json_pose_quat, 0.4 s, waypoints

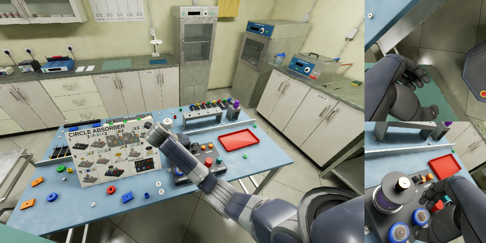R 524 -117 207, 0 0 -100, 53 -85 0, 37, tips 15 21 125, 24 73 126, 6 73 126, -9 40 66, -21 39 60. L 156 253 93, -47 0 -89, -89 0 47, 40, tips 15 -19 124, 21 -74 125, 4 -74 126, -12 -75 122, -27 -77 109. Base. Head -16 41. Camera 110 -18 759, 73 -20 -65, -27 -96 0
{"right": {"position": [0.524, -0.117, 0.207], "rotation": [0.002, 0.961, 0.275, 0.000], "gripper": 0.037, "thumb": [0.015, 0.021, 0.125], "index": [0.024, 0.073, 0.126], "middle": [0.006, 0.073, 0.126], "ring": [-0.009, 0.040, 0.066], "little": [-0.021, 0.039, 0.060]}, "left": {"position": [0.156, 0.253, 0.093], "rotation": [0.170, 0.687, -0.685, -0.169], "gripper": 0.040, "thumb": [0.015, -0.019, 0.124], "index": [0.021, -0.074, 0.125], "middle": [0.004, -0.074, 0.126], "ring": [-0.012, -0.075, 0.122], "little": [-0.027, -0.077, 0.109]}, "base": [0.000, 0.000, 0.000], "head": [-0.272, 0.715]}

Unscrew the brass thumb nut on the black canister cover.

{"right": {"position": [0.528, -0.120, 0.205], "rotation": [0.000, 0.961, 0.275, -0.001], "ring": [-0.010, 0.040, 0.066], "little": [-0.021, 0.040, 0.059]}, "left": {"position": [0.159, 0.250, 0.094], "rotation": [0.170, 0.687, -0.685, -0.171], "thumb": [0.015, -0.019, 0.125], "index": [0.021, -0.074, 0.126]}, "base": [0.060, -0.072, 0.087]}
